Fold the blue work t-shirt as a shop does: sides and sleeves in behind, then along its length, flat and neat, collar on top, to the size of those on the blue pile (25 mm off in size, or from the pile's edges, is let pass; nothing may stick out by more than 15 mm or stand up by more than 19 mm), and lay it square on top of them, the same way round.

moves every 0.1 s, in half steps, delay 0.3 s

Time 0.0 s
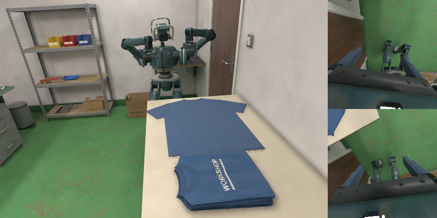C526 R469606672500600500401500513110e415564723 L554598700500600500401500513110e610558749

hold
R492484494491500501500
R480462485477500503500
R472444479467500506500
R470440478463500506500
R468438478463500504500
R468438478463500504500
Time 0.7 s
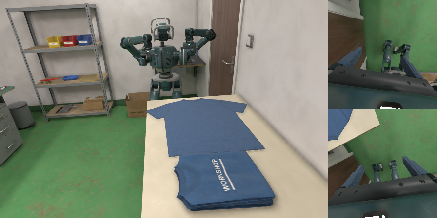C526 R466601670499599490401500513110e414562725 L554598700500600500401500513110e610558749

R468438478465502507500
R468438478465502507500e480478537
R468436478465500505500e480480537
R467436480463500504500
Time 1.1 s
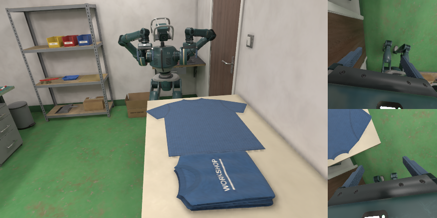C526 R460588665496593464401500513110e408557732 L553598700500600500401500513110e610558749

R469436480463500506500
R469436480463500506500
R478452486474500504500
R490478493488500502500
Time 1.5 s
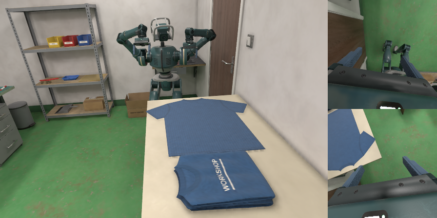C526 R453575660492581442401500513110e404553739 L554598700500600500401500513110e610558749

R499494497
hold
R500500500
hold
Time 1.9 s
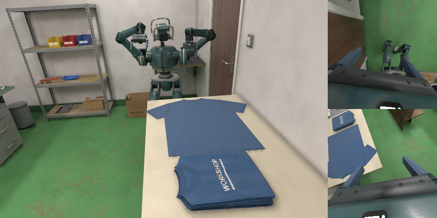C526 R450567658491571430401500513110e401552743 L554598700500600500401500513110e610558749

B500499501
B501498502
B502496503
B502495503
B502494504
B503493505
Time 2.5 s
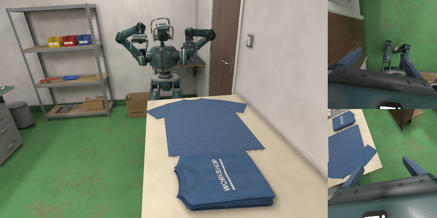C526 R449567658491571430401500513110e400552743 L553598700500600500401500513110e610558749

B503492507
B504491507
B504489508
B505488509
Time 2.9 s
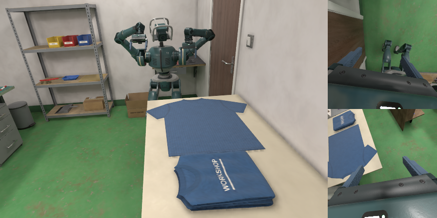C526 R448567656492571430401500512110e399552741 L552598700500600500401500511110e608558749

B505487510
B506486510
B506485511
B507484512
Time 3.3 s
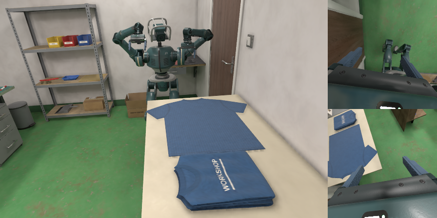C526 R447567654493571430400500509110e395552738 L549598700500600500400500509110e604558751

B507483513
B507482514
B508480515
B509479515
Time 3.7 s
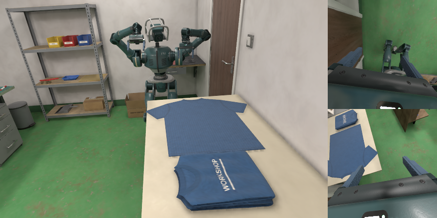C526 R445567651496571430400500506110e390552733 L545598700500600500400500506110e599558753

B509478516
B509478517
B509477518
B510476518
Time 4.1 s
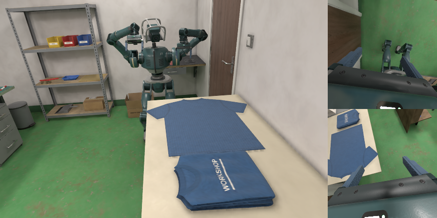C526 R442567646499571429400500502110e384552726 L540598700500600500400500501110e592558755

B511474519
B511473520
B511472521
B512472521
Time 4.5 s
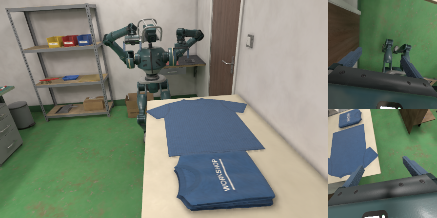C526 R439567641502571429400500496110e378552718 L535598699500600500400500496110e583558757

B513471522
B513470523
B513469524
B513469524
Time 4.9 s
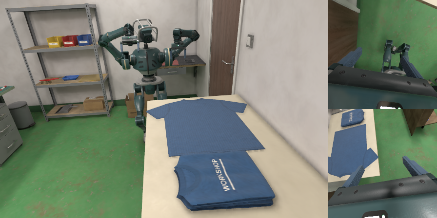C526 R436567634507571430400500490110e370552708 L528598698500600500401500490110e573558759

B513468524
B514467525
B514466526
B515465526
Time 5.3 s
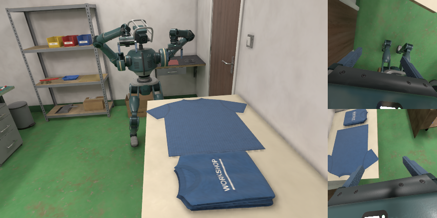C526 R433567626512571430401500484110e363552695 L520598697500600500401500483110e561558760

B515464526
B515464527
B516463528
B516463528
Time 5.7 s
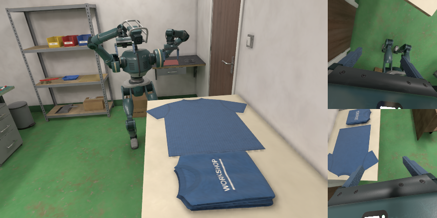C526 R431567618517571431403500476110e355552681 L512598695499600500403500476110e549558761

B516462529
B516462529
B517461529
B517461529
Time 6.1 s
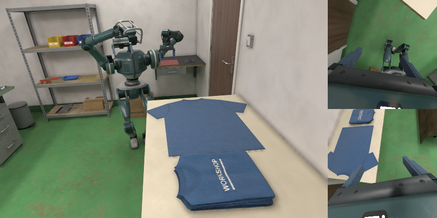C526 R428567607523571433405500467110e347552662 L503598691499600500406500467110e531558760

B517460530
B517460531
B517459531
B518459531
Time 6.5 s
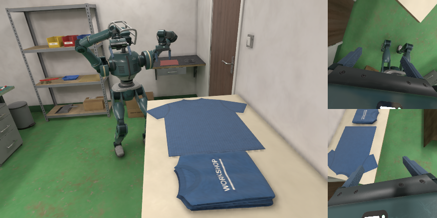C526 R427567598528571435408500460110e342552648 L495598687499600500408500460110e520558758

B518459531
B518459532
B518458532
B518457532
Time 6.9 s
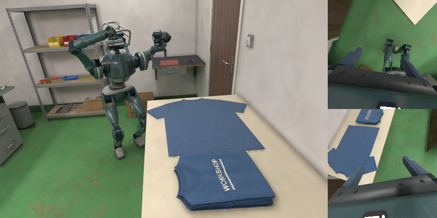C526 R427567587534571438412500452110e338552630 L486598682500600500412500452110e505558755

B518457532
B518457533
B518458532
B518457532
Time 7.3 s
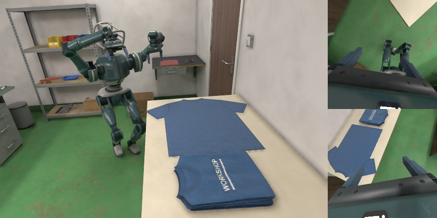C526 R427567576539571441417500444110e335552611 L478598676499600500417500444110e490558751

B519457532
B519457533
B519457533
B518457533
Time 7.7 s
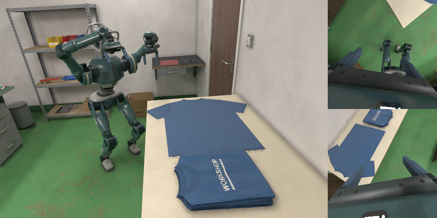C526 R429567564545571446423500436110e333552585 L469598669499600500423500436110e471558743

B518457533
B518457532
B519457532
B519457532
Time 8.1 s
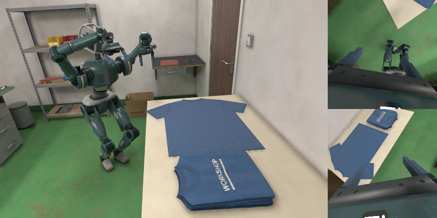C526 R432567554550571450429500430110e334552570 L462598662499600500429500429110e460558737

B518457532
B518457532
B518458532
B518459532
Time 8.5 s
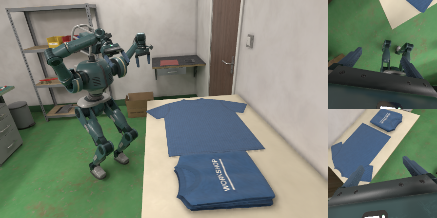C526 R436567542555571455437500423110e338552545 L455598652499600500437500422110e443558726

B518459532
B518459531
B518458531
B517459531
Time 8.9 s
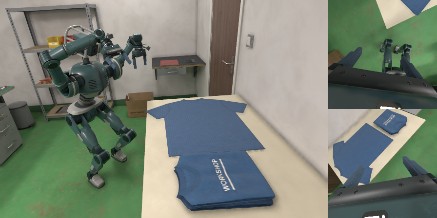C526 R440567533558571460443500418110e341552531 L450598645499600500443500417110e434558719

B517460531
B517461530
B517461529
B516461529
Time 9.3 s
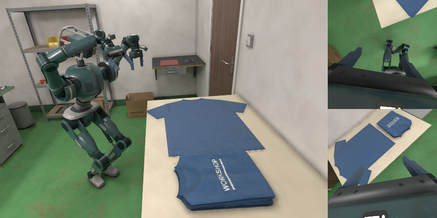C526 R445567524561571465451500413110e347552512 L445598636500600500451500413110e422558708

B516461529
B516462529
B516463528
B516464528
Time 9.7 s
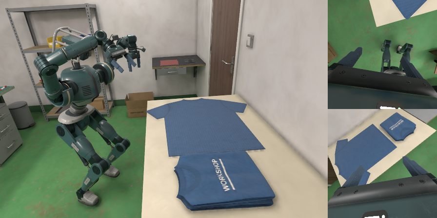C526 R451567515564571471458500409110e354552496 L442598627500600500459500409110e413558697

B515464527
B515464527
B514465526
B514467525
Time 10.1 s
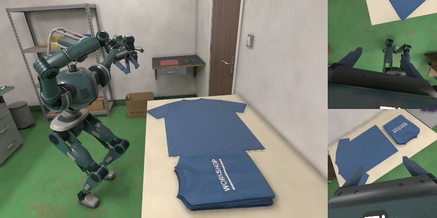C526 R458567508566571476466500406110e363552480 L439598618500600500466500406110e404558685

B514468525
B514468524
B513468524
B513469523
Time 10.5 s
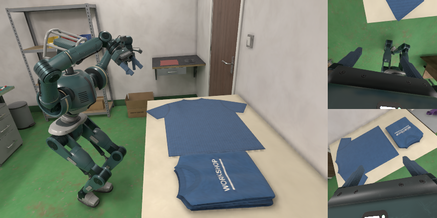C526 R464567501568571481473500404110e371552466 L437598610500600500474500404110e397558674

B512470523
B512471522
B512472521
B512473520
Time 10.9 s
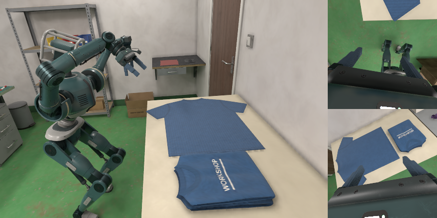C526 R470567496569571486480500402110e380552454 L436598602500600500480500402110e391558663

B511474520
B510475519
B510475518
B510476517
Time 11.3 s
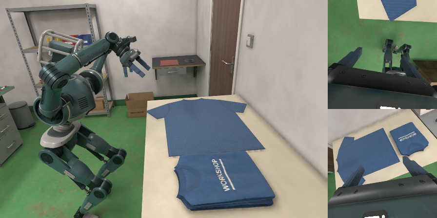C526 R476567491570571490486500401110e389552444 L435598596500600500486500401110e387558654

B509478517
B508479516
B508480515
B508481514
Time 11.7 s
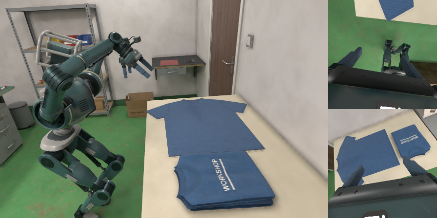C526 R482567487570571494492500400110e399552434 L435598589500600500492500400110e383558643

B508482514
B507483513
B507484512
B506485511
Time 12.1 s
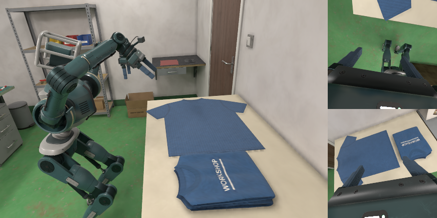C526 R486567485571571497496500400110e405552428 L435598584500600500496500400110e381558636

B505486511
B505487510
B505488509
B504490507
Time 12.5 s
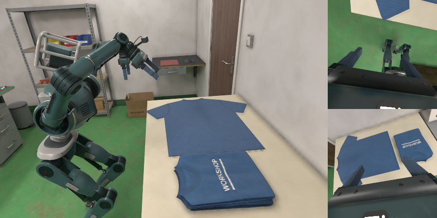C526 R489567483571571499499500400110e410552425 L435598581500600500499500400110e380558632

B504491507
B503492506
B503493505
B502494504
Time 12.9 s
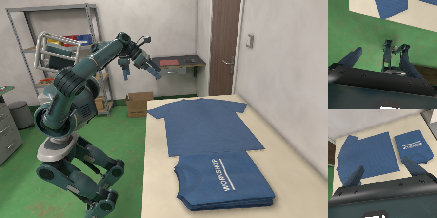C526 R492567481571571501501500400110e414552421 L435598578500600500502500400110e378558627

B502496503
B501497503
hold
hold
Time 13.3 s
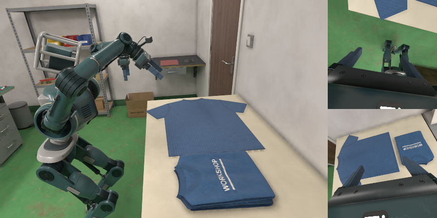C526 R493567481571571502503500400110e416552419 L435598577500600500503500400110e378558625

hold
hold
hold
R500496500 L500496500
R500486500e500486500 L500486500e500486500
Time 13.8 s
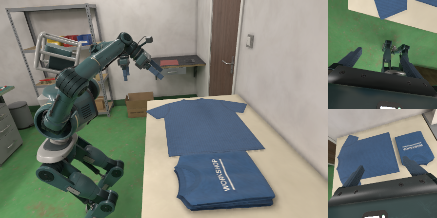C526 R493567481571571502503500400110e417552418 L435598576500600500504500400110e378558624

R500470500e500470500 L500470500e500470500
R500456500e500458500 L500456500e500458500
R500446500e498454504 L500446500e499454497
R500450500e499454502 L500450500e499454497
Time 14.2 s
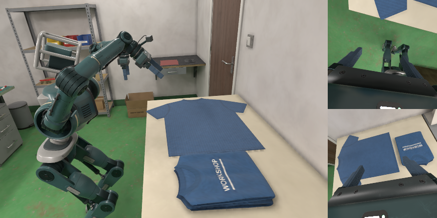C526 R493565481571571502503500400110e417551419 L435596576500600500504500400110e378557624

R500454500e500456500 L500456500e500456500
R500458500e501456498 L500458500e500456500
R500458500e500456500 L500458500e500456500
R500460500e500458500 L500458500e500458500
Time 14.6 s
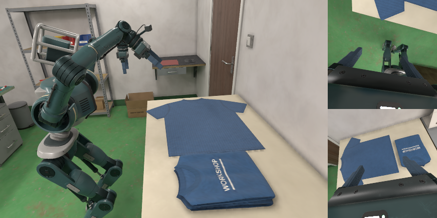C526 R493555481571571502503500400110e417542419 L435585576500600500504500400110e378548623

R500458500e500458500 L500458500e500458500
R500466500e502460496 L500466500e501460503
R500480500e502470494 L500482500e500472504
hold
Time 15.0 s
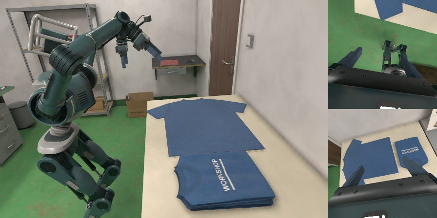C526 R493546481571571502503500400110e417533419 L435576576500600500504500400110e377539623

L500500500
hold
hold
hold
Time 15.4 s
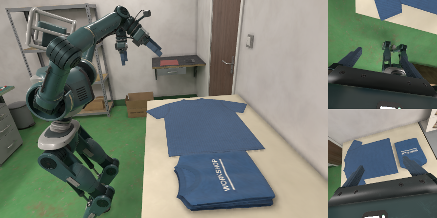C526 R493542481571571502503500400110e417527418 L435573576500600500504500400110e378533624

hold
L501500503500498500500
L501500509498494499500
L502500516496490498500
L502500520497486497500e483508508
L502500525495482496500e477508508
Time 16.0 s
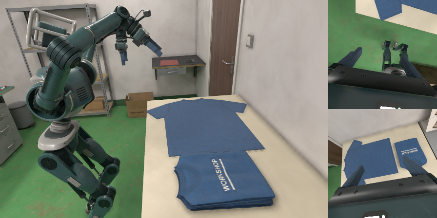C526 R493542481571571502503500400110e417527418 L435573577500600500504500400110e378533624

L503502529493478497500e476514511
L502504536491474496500e473520517
L502506540491472496500e472522519
L502510542488470497500e470526520
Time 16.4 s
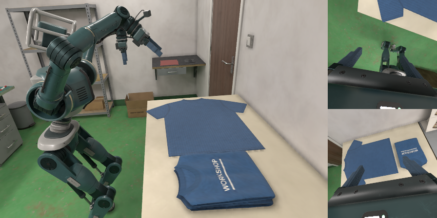C526 R493542481571571502503500400110e417527418 L436573581502600497514497401110e374535626

L503514545486468496500e470532520
L502516546486466498500e469538522
L502520546483464499500e472540521
L503526543483462499500e473546521
